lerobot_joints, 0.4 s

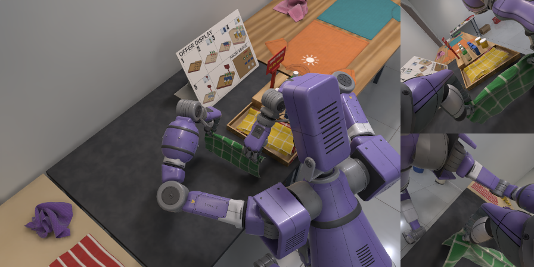R joints 135 26 -77 116 117 -66 -19, 347 70 143, 0 0 -100, -35 94 0, 0, tips 15 44 125, 21 57 125, 2 51 127, -13 48 122. L joints 119 49 -59 98 102 -81 -20, 535 140 142, 0 0 -100, -35 94 0, 0, tips 16 -30 123, 20 -44 123, 4 -42 123, -12 -47 121. Torso joints 274. Base. Camera -276 614 1256, 57 -29 -77, -49 -87 -3
{"right_j1.pos": 134.9, "right_j2.pos": 26.0, "right_j3.pos": -77.3, "right_j4.pos": 115.8, "right_j5.pos": 116.8, "right_j6.pos": -66.1, "right_j7.pos": -19.5, "right_grip.pos": 0, "right_thumb_x.pos": 14.7, "right_thumb_y.pos": 43.8, "right_thumb_z.pos": 124.5, "right_index_x.pos": 20.7, "right_index_y.pos": 56.8, "right_index_z.pos": 124.8, "right_middle_x.pos": 2.0, "right_middle_y.pos": 50.6, "right_middle_z.pos": 126.9, "right_ring_x.pos": -12.8, "right_ring_y.pos": 47.9, "right_ring_z.pos": 121.6, "left_j1.pos": 118.8, "left_j2.pos": 49.4, "left_j3.pos": -58.7, "left_j4.pos": 98.0, "left_j5.pos": 102.4, "left_j6.pos": -81.4, "left_j7.pos": -20.4, "left_grip.pos": 0, "left_thumb_x.pos": 16.0, "left_thumb_y.pos": -30.5, "left_thumb_z.pos": 123.1, "left_index_x.pos": 19.5, "left_index_y.pos": -44.3, "left_index_z.pos": 123.5, "left_middle_x.pos": 3.9, "left_middle_y.pos": -42.1, "left_middle_z.pos": 122.9, "left_ring_x.pos": -12.2, "left_ring_y.pos": -46.9, "left_ring_z.pos": 121.5, "t1.pos": 274.3, "forward.pos": 0.0, "left.pos": 0.0, "turn_left.pos": 0.0}

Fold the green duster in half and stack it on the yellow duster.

{"right_j1.pos": 135.0, "right_j2.pos": 26.0, "right_j3.pos": -77.3, "right_j4.pos": 115.9, "right_j5.pos": 116.8, "right_j6.pos": -66.1, "right_j7.pos": -19.3, "right_grip.pos": 0, "right_thumb_x.pos": 17.6, "right_thumb_y.pos": 66.9, "right_thumb_z.pos": 114.5, "right_index_x.pos": 20.2, "right_index_y.pos": 46.9, "right_index_z.pos": 121.3, "right_middle_x.pos": 4.4, "right_middle_y.pos": 40.3, "right_middle_z.pos": 121.7, "right_ring_x.pos": -12.7, "right_ring_y.pos": 47.3, "right_ring_z.pos": 121.4, "left_j1.pos": 118.8, "left_j2.pos": 49.5, "left_j3.pos": -58.7, "left_j4.pos": 98.0, "left_j5.pos": 102.5, "left_j6.pos": -81.5, "left_j7.pos": -20.5, "left_grip.pos": 0, "left_thumb_x.pos": 16.7, "left_thumb_y.pos": -47.7, "left_thumb_z.pos": 117.7, "left_index_x.pos": 19.4, "left_index_y.pos": -33.6, "left_index_z.pos": 118.5, "left_middle_x.pos": 4.5, "left_middle_y.pos": -39.9, "left_middle_z.pos": 121.6, "left_ring_x.pos": -12.1, "left_ring_y.pos": -46.8, "left_ring_z.pos": 121.5, "t1.pos": 274.3, "forward.pos": 1.3, "left.pos": -28.1, "turn_left.pos": 0.1}
